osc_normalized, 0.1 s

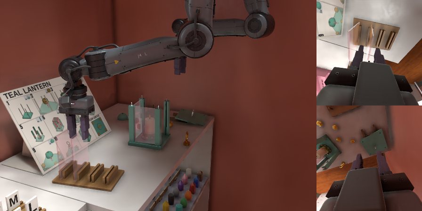R 280 -290 245, 0 0 -100, -16 -99 0, 40. L 378 360 151, 0 -1 -100, -98 -18 0, 32. Base. Camera -208 1074 522, 39 -87 -30, -91 -40 0

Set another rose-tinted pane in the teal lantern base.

[0.000, 0.000, 0.000, 0.000, 0.000, 0.000, 0.14, -0.003, 0.002, -0.084, 0.000, 0.000, 0.000, 0.32, 0.000, 0.000, 0.000]
